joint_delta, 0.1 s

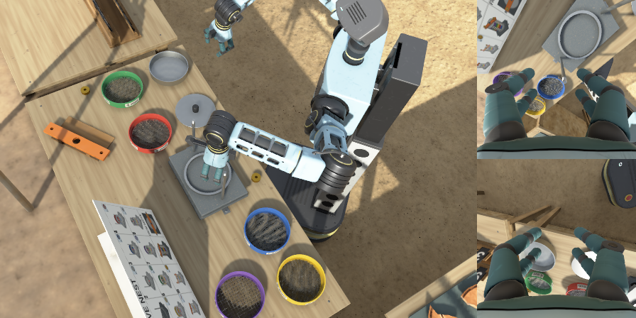R joints 118 18 -115 86 -74 78 93, 527 -75 155, 17 -11 -98, -83 51 -20, 47, tips 19 -29 131, 19 34 132, -19 34 132, -19 -34 132. L joints 25 126 -14 102 -55 97 -89, 332 479 296, 0 0 -100, 0 -100 0, 61, tips 19 37 131, 19 -40 131, -19 -40 131, -19 40 132. Torso joints 623. Base. Camera 169 1035 1458, 9 -46 -88, -94 -32 8

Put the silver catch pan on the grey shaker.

R414428500383418398256479t500511500i500488500m500488500r500512500 L500500500500501501500480t500488500i500511500m500511500r500489500
